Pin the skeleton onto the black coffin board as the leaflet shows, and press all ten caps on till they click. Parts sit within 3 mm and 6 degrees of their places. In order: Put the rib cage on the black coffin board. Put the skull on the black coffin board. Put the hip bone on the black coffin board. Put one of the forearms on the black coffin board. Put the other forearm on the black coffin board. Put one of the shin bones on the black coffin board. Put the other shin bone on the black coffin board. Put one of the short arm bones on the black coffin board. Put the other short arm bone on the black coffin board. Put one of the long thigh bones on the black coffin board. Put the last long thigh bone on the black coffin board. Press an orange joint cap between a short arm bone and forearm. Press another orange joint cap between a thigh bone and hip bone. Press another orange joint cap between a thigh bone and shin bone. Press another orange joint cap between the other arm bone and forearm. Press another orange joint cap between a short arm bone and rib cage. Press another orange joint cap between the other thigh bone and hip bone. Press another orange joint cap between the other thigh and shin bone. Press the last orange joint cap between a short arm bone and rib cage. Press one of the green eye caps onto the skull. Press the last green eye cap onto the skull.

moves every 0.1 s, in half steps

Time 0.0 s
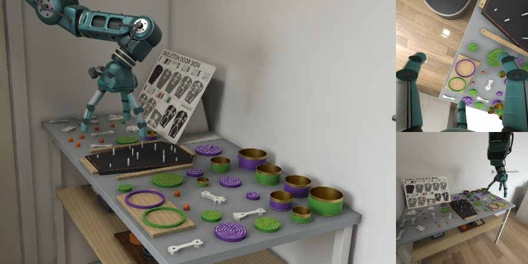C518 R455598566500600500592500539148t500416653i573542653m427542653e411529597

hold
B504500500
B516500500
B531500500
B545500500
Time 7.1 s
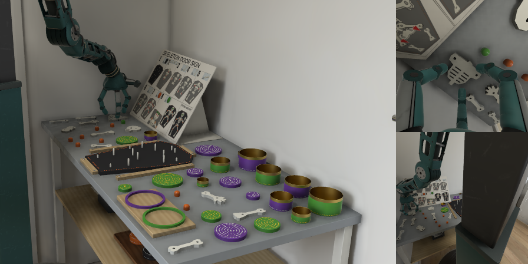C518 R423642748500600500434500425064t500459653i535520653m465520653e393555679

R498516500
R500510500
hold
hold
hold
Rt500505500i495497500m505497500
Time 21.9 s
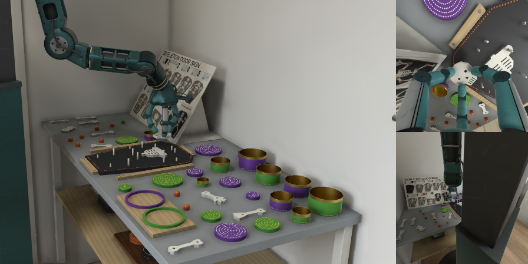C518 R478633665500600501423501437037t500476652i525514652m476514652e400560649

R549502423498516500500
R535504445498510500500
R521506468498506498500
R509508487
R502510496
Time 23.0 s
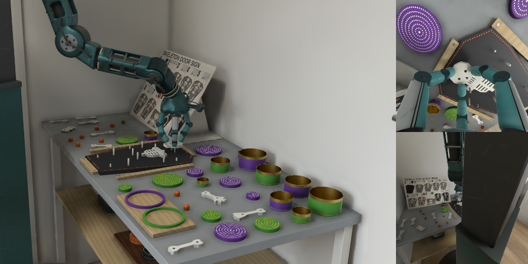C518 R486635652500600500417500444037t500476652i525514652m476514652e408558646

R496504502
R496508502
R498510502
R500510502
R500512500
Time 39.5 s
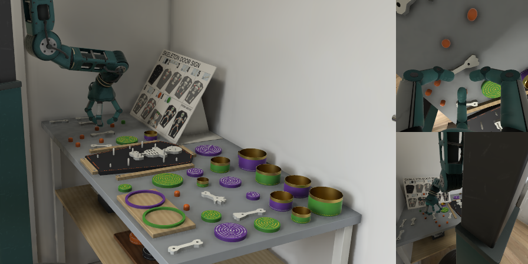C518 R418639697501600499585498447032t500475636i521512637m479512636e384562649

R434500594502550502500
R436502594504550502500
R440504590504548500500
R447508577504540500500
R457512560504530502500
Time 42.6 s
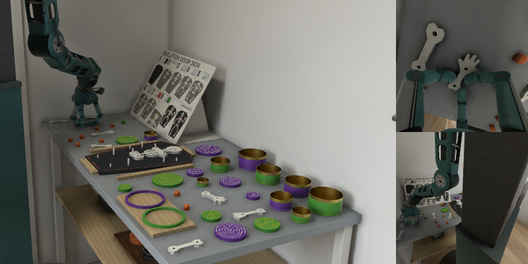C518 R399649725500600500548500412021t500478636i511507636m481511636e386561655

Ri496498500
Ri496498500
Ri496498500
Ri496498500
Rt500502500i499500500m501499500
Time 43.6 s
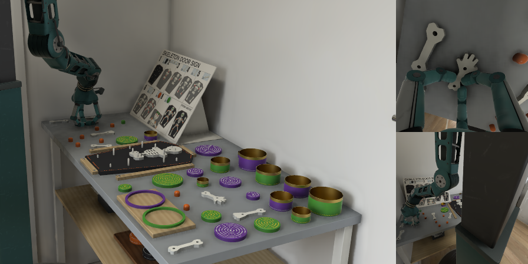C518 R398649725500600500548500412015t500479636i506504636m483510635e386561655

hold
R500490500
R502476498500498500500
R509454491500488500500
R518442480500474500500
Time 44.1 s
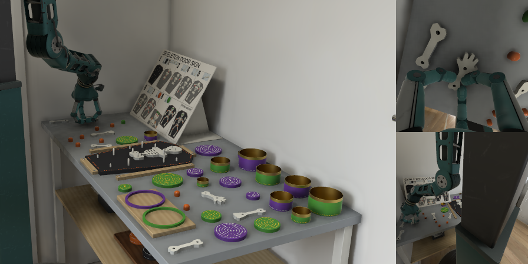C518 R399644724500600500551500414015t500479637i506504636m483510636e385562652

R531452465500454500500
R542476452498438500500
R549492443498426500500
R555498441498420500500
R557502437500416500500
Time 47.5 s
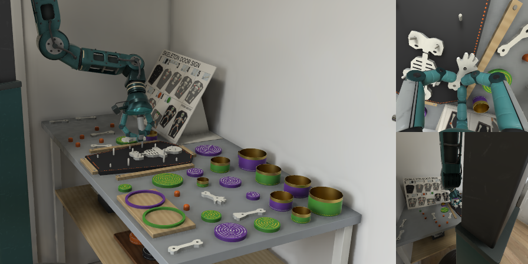C518 R455639659500600500467500594015t500479637i506504636m483510636e391561651

R500510500i498497498m500499500
R500512500t500504497i498497497m500499499
R500512500i498497497m500499499
R500512500i498497498m500499500
R500512500i499497498m500499500
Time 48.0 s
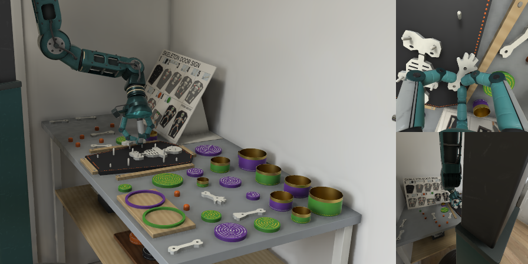C518 R455642659500600500467500594015t500480636i506503636m483510636e392561652

R500512500i499497498m500499500
R500512500i499497498m500499499
R500512500i499497498m500499499
R500510500i499497498m500499499
R500510500i498497498m500499500
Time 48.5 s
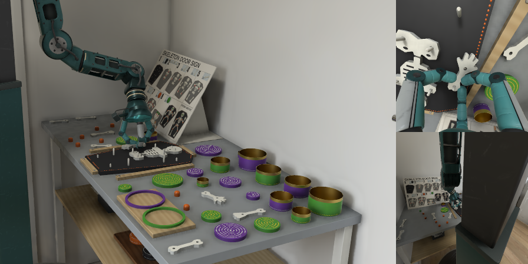C518 R455645659500600500467500594015t500480636i506504636m482510636e394561652

R500508500i498497498m500499500
Ri498497498m500499500
Ri499497499m501499500
Ri499497499m501499500
Rt500503499i499498499m500499500
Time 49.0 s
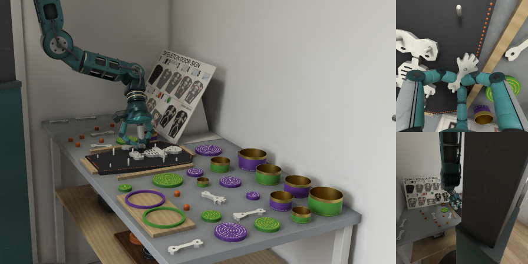C518 R455646659500600500467500594015t500480636i506504636m483510636e394561653

R500500500t500501500i500499500
R500498500t500499500m499500500
Rt500499500i501501500m498501500
R500496500t500498500i502501500m498501500
R500488500t500498500i503502500m497502500
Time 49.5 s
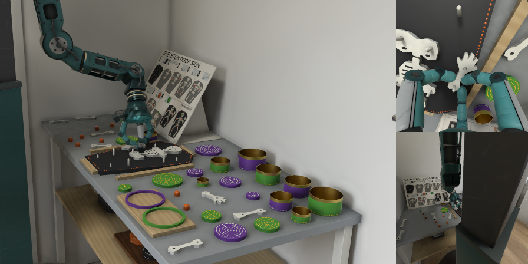C518 R455645659500600500467500594018t500478636i507504636m481511636e394561652

R500476500t500496499i504502500m497502500
R500452500t500498500i504503500
R500430500t500501500i508505500m499500500
R500420500i509505500m502499500
R498424500
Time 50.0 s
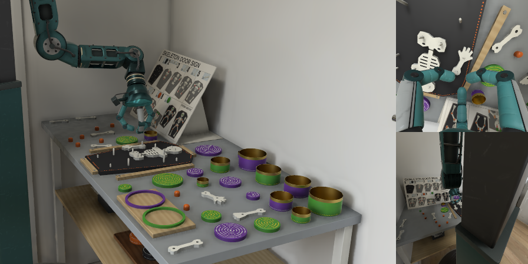C518 R455630659501600500467500594027t500477636i516509636m479512636e389561651

R500448500t500501500
R500476500
R500494500
hold
hold
B500500502
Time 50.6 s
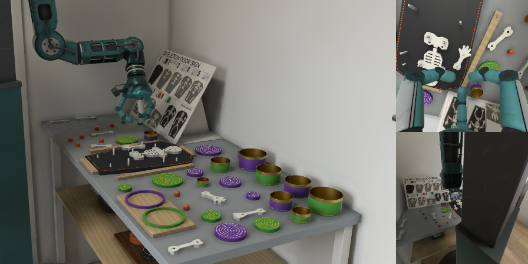C518 R455625659500600500467500594028t500477636i519511636m481511636e389561650

B500500508
B500500518
B500500528
B500500538
B500500547
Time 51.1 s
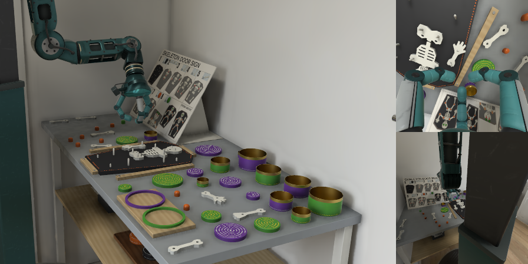C518 R453625665500600500460500592028t500477636i519511636m481511636e387561652

B500500555
B500500562
R498498502 B500500569
B500500574
B500500579
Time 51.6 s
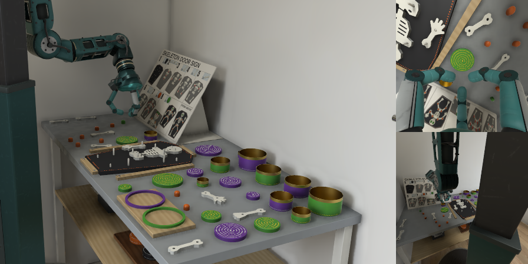C518 R443625684500600500440500580028t500477636i519511636m481511636e382561655

B500500581
B500500584
B500500585
B500500584
B500500582
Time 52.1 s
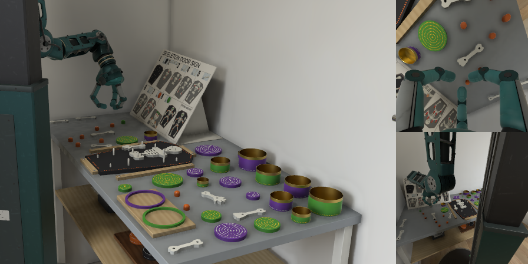C518 R424625703500600500419500558028t500477636i519511636m481511636e375561657

B500500579
B500500575
B500500570
B500500564
B500500556
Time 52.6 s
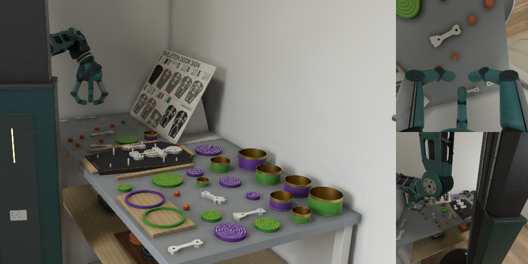C518 R404625715500600500406500535028t500477636i519511636m481511636e368561658

R502500500 B500500548
B500500539
B500500530
B500500520
B500500510
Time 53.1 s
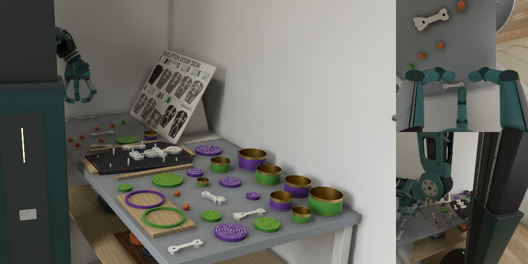C518 R393625718500600500403500522028t500477636i519511636m481511636e365561657

R502500500 B497500502
B491500499
B482500499
B473500500
B464500501
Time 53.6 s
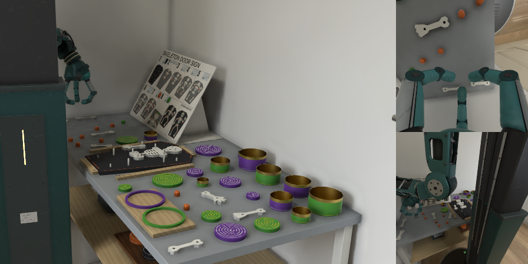C518 R395625713500600500402500522028t500477636i519511636m481511636e367561651

B457500501
B450500501
B444500501
B438500501
B433500501
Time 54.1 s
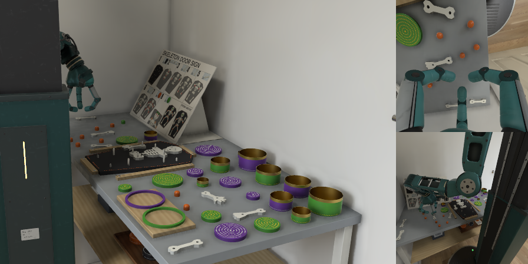C518 R403625687500600500402500522028t500477636i519511636m481511636e376561626

B430500501
B428500502
B427500502
B426500502
B427500501
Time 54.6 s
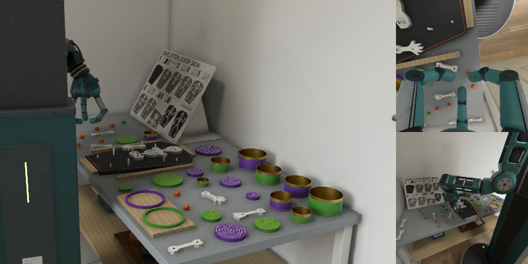C518 R415625652500600500402500521028t500477636i519511636m481511636e388561590

B430500501
B433500501
B437500502
B441500502
B448500501
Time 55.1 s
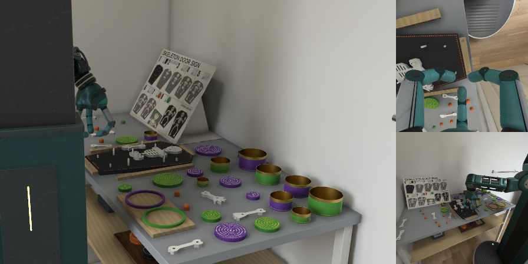C518 R427625619500600500402500521028t500477636i519511636m481511636e400561558

B455500501
B462500501
B470500500
B479500500
B488500500
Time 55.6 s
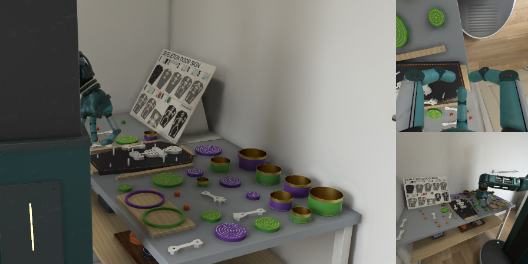C518 R433625602500600501402500520028t500477636i519511636m481511636e406561540

B496500499
B500500494
B501500487
B500500480
R502500498 B500500472
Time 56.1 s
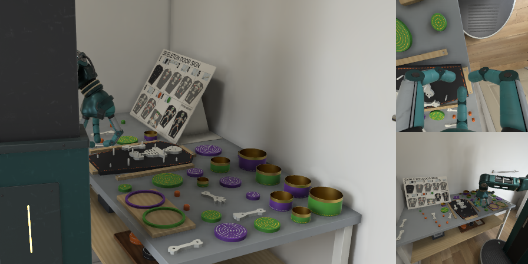C518 R435625601500600500403500523028t500477636i519511636m481511636e407561540

B500500465
B500500458
B500500452
B500500446
R500500500 B500500441
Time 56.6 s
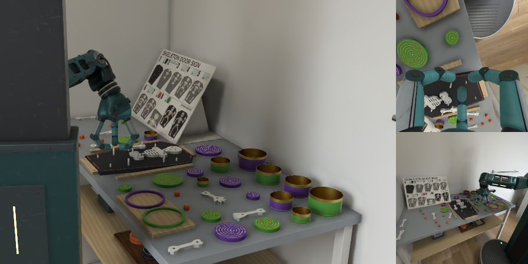C518 R449625596500600500408500538028t500477636i519511636m481511636e411561540

B500500436
R502500498 B500500430
R502500498500502500500 B500500426
B500500422
B500500419
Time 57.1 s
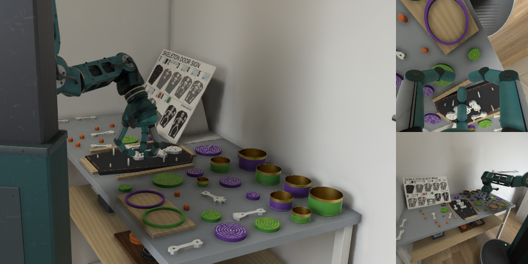C518 R468625583500600500421500561028t500477636i519511636m481511636e417561540

B500500416
B500500414
B500500413
B500500412
B500500412
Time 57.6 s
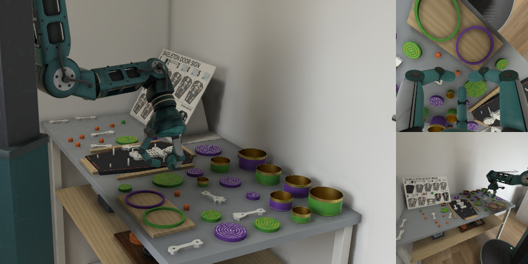C518 R487625563500600500443500582028t500477636i519511636m481511636e425561537

B500500413
B500500414
B500500416
B500500418
B500500421
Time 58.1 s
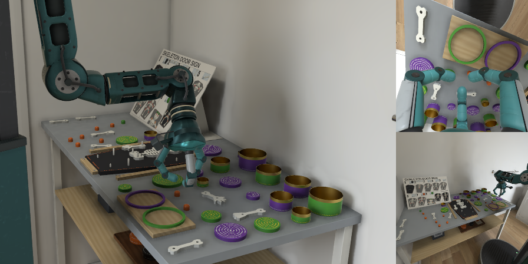C518 R498625538500600500471500596028t500477636i519511636m481511636e431561532

B500500424
B500500429
B500500434
B500500440
B500500445
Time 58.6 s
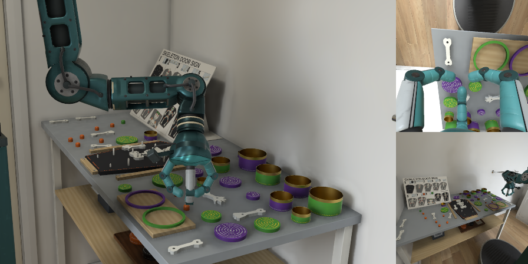C518 R501625515500600500496500600028t500477636i519511636m481511636e435561526

B500500451
R500500502 B500500458
B500500465
B500500472
B500500479
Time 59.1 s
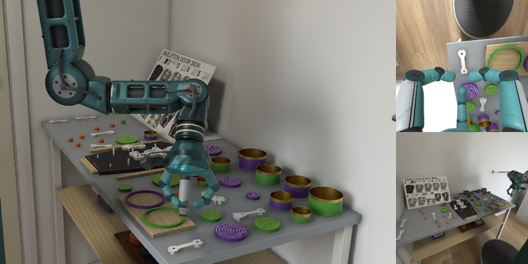C518 R500625503500600500511500599028t500477636i519511636m481511636e436561523

R500498500500498500500 B500500486
R500500502 B500500493
R500500502
hold
hold
hold
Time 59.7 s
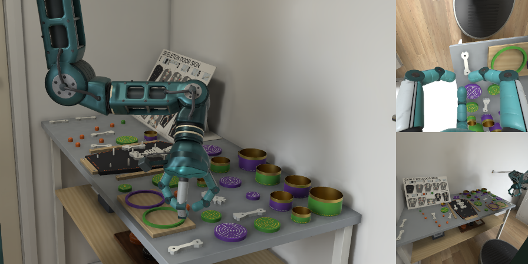C518 R500625501500600500513500599028t500477636i519511636m481511636e436561522

R500498500e500508500
Re498518500
Re498528500
Re498532500
Re500536500
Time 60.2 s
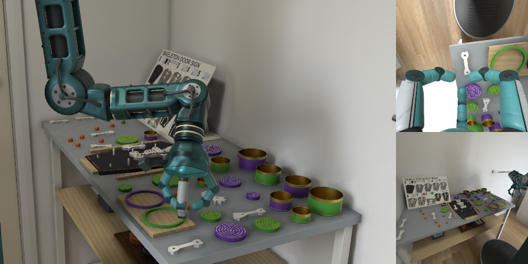C518 R500625501500600500513500599028t500477636i519511636m481511636e436566522

R500500500e502536500
Re502530500
R500502498e502522500
Re502514500
hold
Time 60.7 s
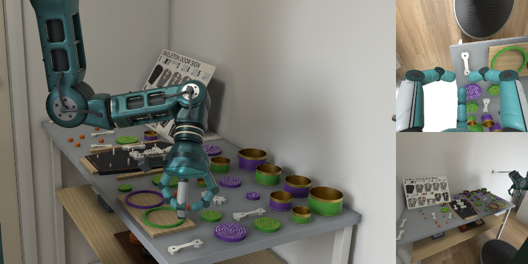C518 R500625500500600500512500599028t500477636i519511636m481511636e436573522

hold
hold
hold
R500512502t500498500i503501500m498501500
R501524506500498500500
R504544518500490500500
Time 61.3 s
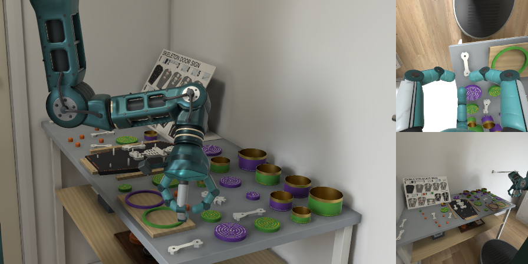C518 R500627501500600500512500599031t500476636i521512636m480512636e436574522

R509554535500480500500
R514542565500466500500
R520520591500454500500
R524506606500444500500
R526500614502438500500
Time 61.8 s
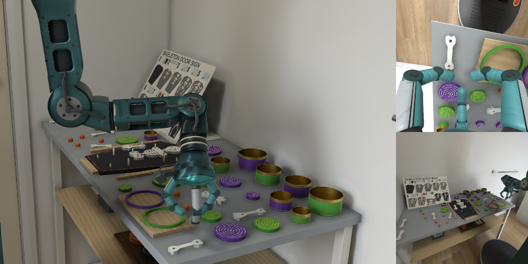C518 R504636519500600499479501598032t500476636i522512636m479512636e436574524

R527500616502438500500
R529500616502438500500
R529498618502438500500
R529498618502438500500
R529498618502438500500
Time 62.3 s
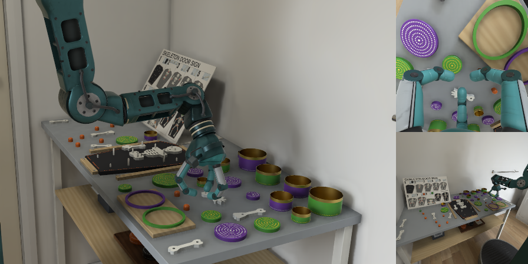C518 R511636549500600499430500572032t500476636i522512636m479512636e442573529

R526502612502440500500
R523514598502448500500
R519528581502456500500
R513530551502472500500
R506524526502486500500
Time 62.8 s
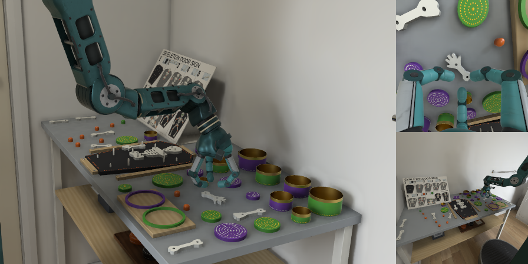C518 R516641572499600499407500536032t500476636i522512636m479512636e449570538

R503514508
R502508502
R502504500502500498500
R500504500
hold
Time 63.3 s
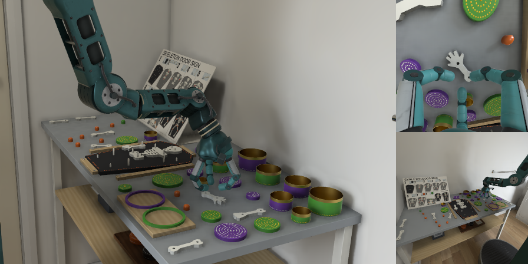C518 R516643574500600500406500534032t500476636i522512636m479512636e450570539

hold
hold
R500512500
R500524502
R500528504
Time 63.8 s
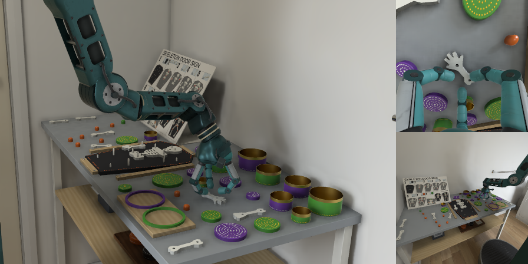C518 R516646574500600500406500535032t500476636i522512636m479512636e450570539

R500522502
R500516500
R500510500
hold
R498502500
Rt500503500i498499500m502499500
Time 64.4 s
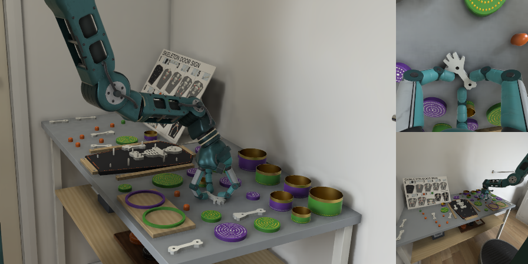C518 R516649574500600500406500535032t500476636i521512636m479512636e451569540

Rt500506500i496498500m504498500
hold
Ri496498501m504498501
Rt500503501i500500501m501499501
Rm499500500
Rt500503500
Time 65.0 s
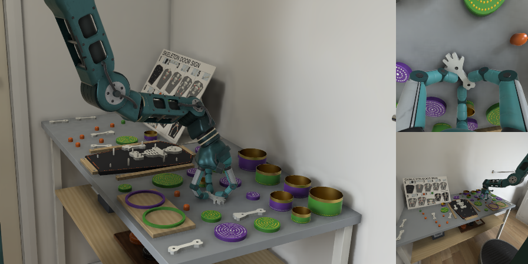C518 R516649574500600500406500535023t500483637i519511637m482510637e451569540

Rt500504500
Rt500504500
Rt500504500
Rt500504500
Rt500504500
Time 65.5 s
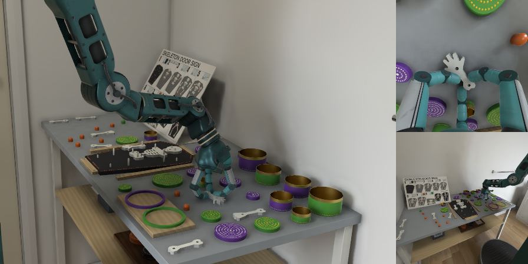C518 R516649574500600500406500535020t500488636i519511636m481511636e451569540

Rt500504500
Rt500504500
Rt500499500i499499500m501500500
Rt500500499i496498498m504498498
hold
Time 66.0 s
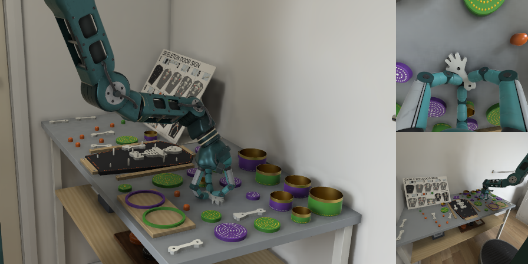C518 R516649574500600500406500535017t500491636i518511636m482510636e451569540

Rt500501499i496498498
Rm502499499
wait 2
R502490500
R498476504500498500500
R491454517500488500500
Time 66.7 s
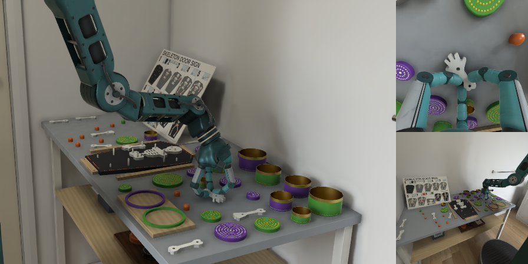C518 R516647574500600500406500534016t500491636i518510636m483510635e451569540

R481442534500478500500i496497498
R465452561500460500500i496497498
R451476583500446502500i496497498
R443492600500434502500i497497498
R439498606500430500500i497497498
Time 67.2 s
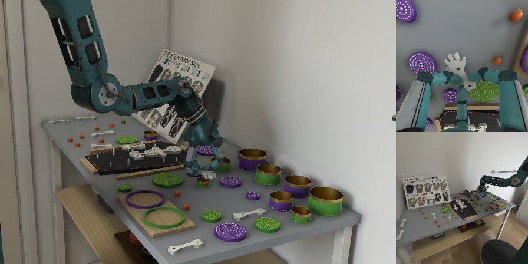C518 R506638591500600500400500496016t500491636i518510636m483510635e446570541

R437500608500430500500i497497498
R437502608502430502500i496497498
R437500608502430502500i496497498
R439500604502430500500i497497498
R448498591502440500500i497497498
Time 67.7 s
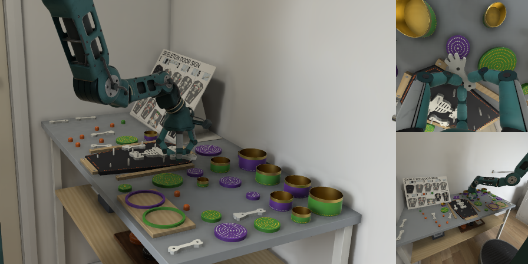C518 R489638619501600499422500437016t500491636i518510636m483510635e445568551

R458500574502452502500i497497498
R474500549502468502500i496497498
R486500525502482502500i496497498
R495504507i497497498m501500500
R498506500i497497498
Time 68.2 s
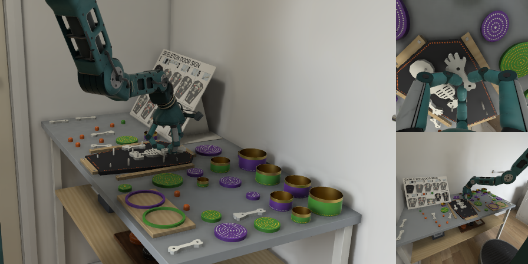C518 R483638630500600500441500419016t500491636i518510636m483510635e446565557

Ri497497498
R500502500i496496497
Ri496496497
Ri496496497
Ri497497498
